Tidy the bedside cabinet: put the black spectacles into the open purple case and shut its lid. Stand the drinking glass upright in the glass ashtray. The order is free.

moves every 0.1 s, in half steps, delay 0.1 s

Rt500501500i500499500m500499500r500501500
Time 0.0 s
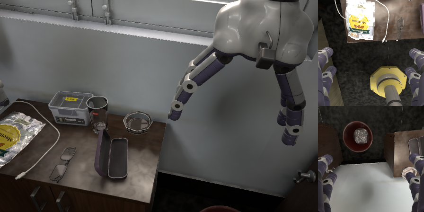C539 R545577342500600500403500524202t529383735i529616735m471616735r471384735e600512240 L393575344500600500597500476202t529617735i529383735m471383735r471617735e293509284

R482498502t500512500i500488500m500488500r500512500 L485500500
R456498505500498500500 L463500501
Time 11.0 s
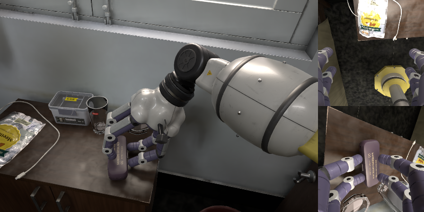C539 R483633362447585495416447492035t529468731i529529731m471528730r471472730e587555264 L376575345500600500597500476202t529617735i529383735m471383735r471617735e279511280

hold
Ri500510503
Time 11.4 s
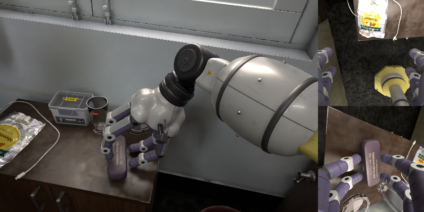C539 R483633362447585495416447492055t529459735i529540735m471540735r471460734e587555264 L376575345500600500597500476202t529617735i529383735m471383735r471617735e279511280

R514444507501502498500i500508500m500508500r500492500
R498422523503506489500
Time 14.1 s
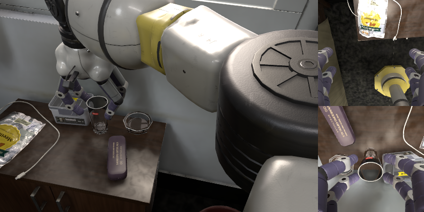C539 R459616393503599517401500516060t529457734i529543735m471543735r471457735e531532288 L376575345500600500597500476202t529617735i529383735m471383735r471617735e279511280

Rt500512500i500488500m500488500r500512500
Rt500511500i500488500m500489500r500512500
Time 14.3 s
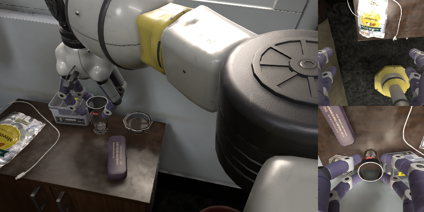C539 R459616393503599517401500516045t529465734i529536735m471535735r471464735e531532288 L376575345500600500597500476202t529617735i529383735m471383735r471617735e279511280

Rt500503500i500495499m500495499r500504499
Rt500503498i500493497m500493497r500507497
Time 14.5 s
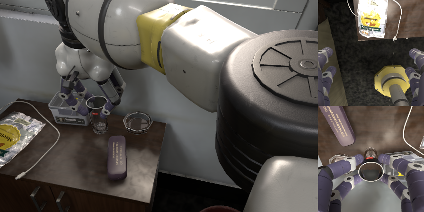C539 R459616393503599517401500516037t530469735i529532735m471532735r471468735e531532288 L376575345500600500597500476202t529617735i529383735m471383735r471617735e279511280

Rt500505497i500491496m500490496r500509496
R500500500i500492497
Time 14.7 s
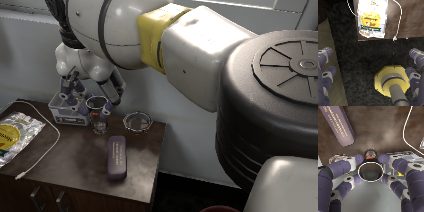C539 R459617393503599517401500516036t530469734i529530734m471531734r471468734e531532288 L376575345500600500597500476202t529617735i529383735m471383735r471617735e279511280

Rr500510497
R500494500t500506498i500491497m500490497r500511497
R500474500
R504450501
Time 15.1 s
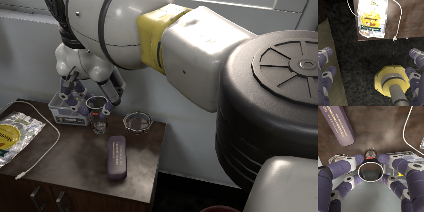C539 R459616393503599517401500516036t530469734i529530734m471531734r471468734e531531288 L376575345500600500597500476202t529617735i529383735m471383735r471617735e279511280

R531438507
R559444512
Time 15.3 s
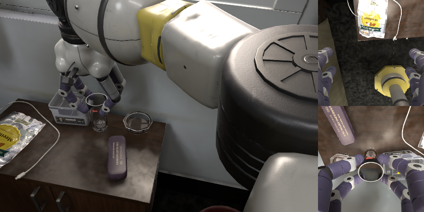C539 R459610393503599517401500516036t530469733i529530734m471531734r471468734e532528287 L376575345500600500597500476202t529617735i529383735m471383735r471617735e279511280

R584466516
R594484520
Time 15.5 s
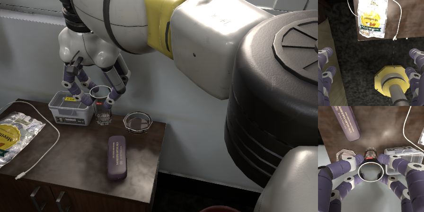C539 R467605395503599517401500516036t530469733i529530734m471531734r471468734e536527285 L376575345500600500597500476202t529617735i529383735m471383735r471617735e279511280

R594498520
R589510519
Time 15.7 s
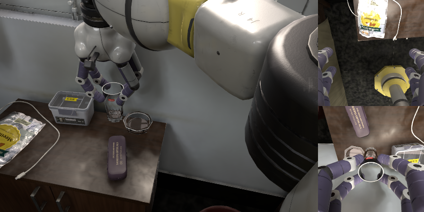C539 R477604397503599517401500516036t530469733i529530734m471531734r471468734e541528284 L376575345500600500597500476202t529617735i529383735m471383735r471617735e279511280

R572514515
R552512510
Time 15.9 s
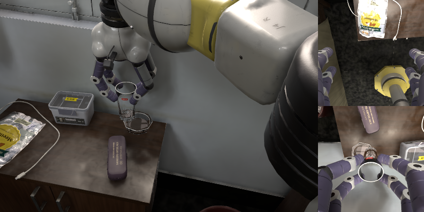C539 R486605399502599516401500516036t530469733i529530734m471531734r471468734e545529283 L376575345500600500597500476202t529617735i529383735m471383735r471617735e279511280

R526504504
R509500502
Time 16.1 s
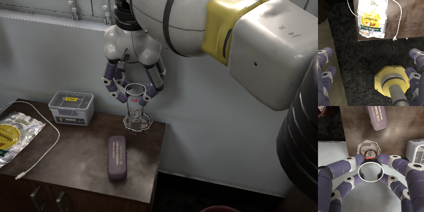C539 R491606399502599516401499516036t530469733i529530734m471531734r471468734e547530283 L376575345500600500597500476202t529617735i529383735m471383735r471617735e279511280

hold
hold
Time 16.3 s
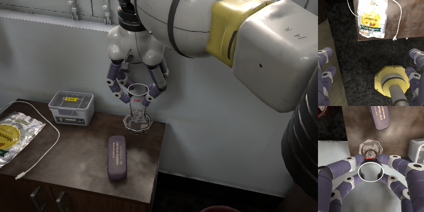C539 R491606400502599517401500516036t530469733i529530734m471531734r471468734e547530283 L376575345500600500597500476202t529617735i529383735m471383735r471617735e279511280

R500518500
R500534498
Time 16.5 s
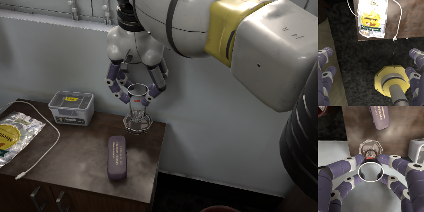C539 R491607400503599517401500516036t530469733i529530734m471531734r471468734e547530283 L376575345500600500597500476202t529617735i529383735m471383735r471617735e279511280

R501540498e506512500
R502526500e506506499
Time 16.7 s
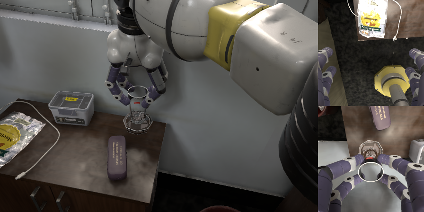C539 R491612399503599516401500516036t530469733i529530734m471531734r471468734e547532283 L376575345500600500597500476202t529617735i529383735m471383735r471617735e279511280

R500514500e504504499
R500514500e504508499
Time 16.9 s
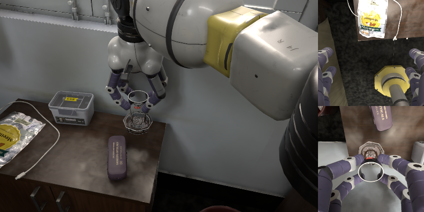C539 R491613399503599517401500516036t530469733i529530734m471531734r471468734e548532283 L376574345500600500597500476202t529617735i529383735m471383735r471617735e279511280

R500512500e502504500
hold
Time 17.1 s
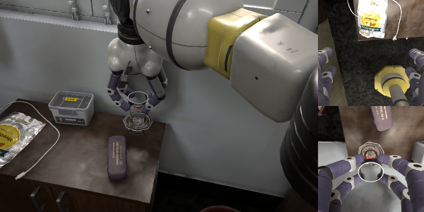C539 R491615400503599517401500516035t530469733i529530733m471531734r471468734e548533283 L376575345500600500597500476202t529617735i529383735m471383735r471617735e279511280

hold
hold
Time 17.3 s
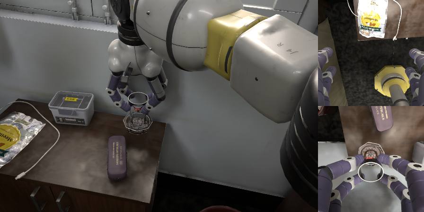C539 R491615399503599517401500516035t530469733i529530733m471531734r471468734e548533283 L376575345500600500597500476202t529617735i529383735m471383735r471617735e279511280

R500500500t500504499i500494499m500493498r500508498
Rt500501499i500498499m500497499r500503499
Rt500499500i500501500m500501500r500499500
Rt500497500i500503500m500503500r500497500
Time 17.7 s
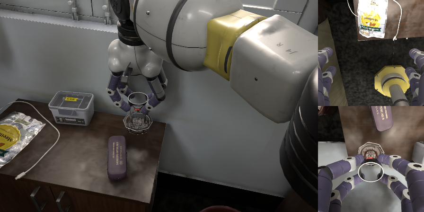C539 R491615399503599517401500516037t530468733i529531734m471531734r471467734e548533283 L376575345500600500597500476202t529617735i529383735m471383735r471617735e279511280

Rt500495500i500505500m500505500r500495500
Rt500484500i500517500m500517500r500484500
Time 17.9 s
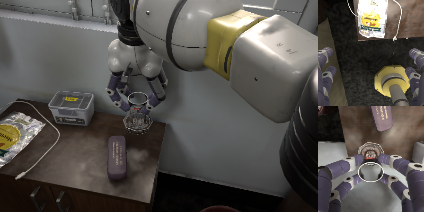C539 R491615399503599517401500516042t530466733i529533734m471534734r471465734e548533283 L376575345500600500597500476202t529617735i529383735m471383735r471617735e279511280

Rt500486501i500515501r500484501
Rt500491501m500510501r500490501
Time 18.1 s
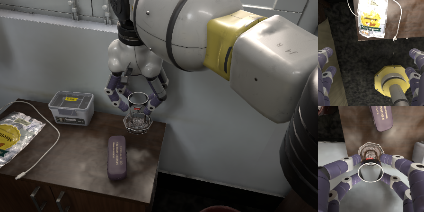C539 R491615399503599517401500516064t530455734i529544734m471545734r471454734e548533283 L376575345500600500597500476202t529617735i529383735m471383735r471617735e279511280

hold
Ri500501500r500501500
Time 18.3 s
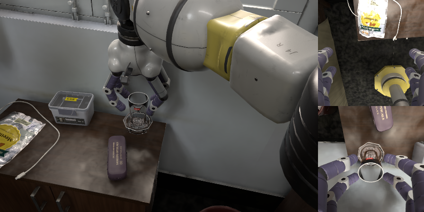C539 R491615399503599517401500516069t530452734i529548735m471548735r471451735e548533283 L376575345500600500597500476202t529617735i529383735m471383735r471617735e279511280

R500496500
R500474500
R499448496
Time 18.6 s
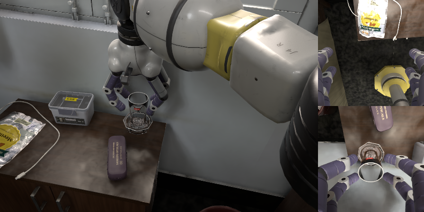C539 R491614399503599517401500516070t530452734i529548734m471548735r471452735e548532283 L376575345500600500597500476202t529617735i529383735m471383735r471617735e279511280

R495424481
R492416459496500501500
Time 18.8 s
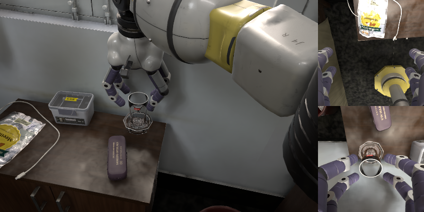C539 R491606398503599517401500516070t530453734i529548734m471548735r471452735e548528282 L376575345500600500597500476202t529617735i529383735m471383735r471617735e279511280

R489426433492500502500
R487442417490500501500
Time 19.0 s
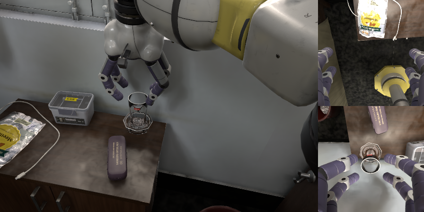C539 R490597391502599515401500516070t530453734i529548734m471548735r471452735e552524280 L376575345500600500597500476202t529617735i529383735m471383735r471617735e279511280

R487458417490500501500
R488466435
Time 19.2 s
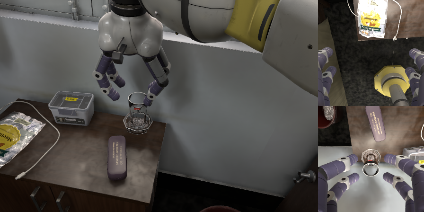C539 R488593382502599514401500516070t530453734i529548734m471548735r471452735e556520277 L376575345500600500597500476202t529617735i529383735m471383735r471617735e279511280

R495480462492500502500
R498494484
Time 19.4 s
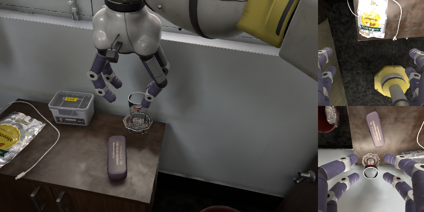C539 R487590378502599513401500516070t530453734i529548734m471548735r471452735e559519275 L376575345500600500597500476202t529617735i529383735m471383735r471617735e279511280

hold
hold
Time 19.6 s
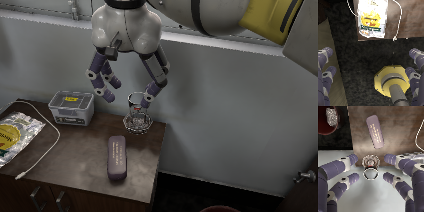C539 R487590377502599511401500516070t530453734i529548734m471548735r471452735e558519275 L376575345500600500597500476202t529617735i529383735m471383735r471617735e279511280

hold
hold
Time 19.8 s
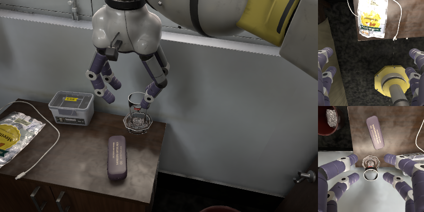C539 R487590377501599510401500516070t530453734i529548734m471548735r471452735e558519276 L376575345500600500597500476202t529617735i529383735m471383735r471617735e279511280

hold
hold
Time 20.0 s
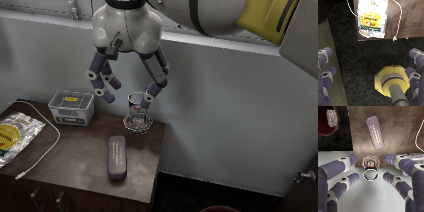C539 R487590377501599510401500516070t530453734i529548734m471548735r471452735e558519276 L376575345500600500597500476202t529617735i529383735m471383735r471617735e279511280

hold
hold
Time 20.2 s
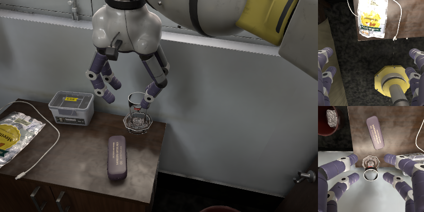C539 R487590377502599510401500516070t530453734i529548734m471548735r471452735e558519276 L376575345500600500597500476202t529617735i529383735m471383735r471617735e279511280

hold
hold
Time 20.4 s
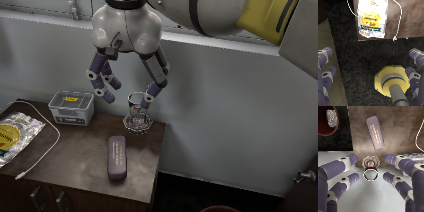C539 R487590377502599510401500516070t530453734i529548734m471548735r471452735e558519276 L376575345500600500597500476202t529617735i529383735m471383735r471617735e279511280

hold
hold
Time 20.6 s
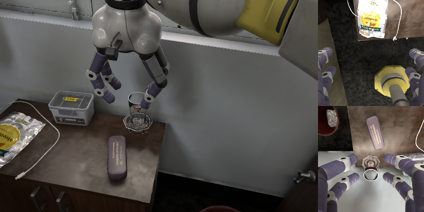C539 R487590377502599510401500516070t530453734i529548734m471548735r471452735e558519276 L376575345500600500597500476202t529617735i529383735m471383735r471617735e279511280

hold
hold
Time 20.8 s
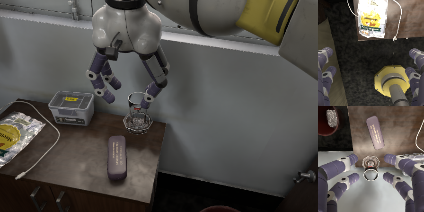C539 R487590377502599510401500516070t530453734i529548734m471548735r471452735e558519276 L376575345500600500597500476202t529617735i529383735m471383735r471617735e279511280

done
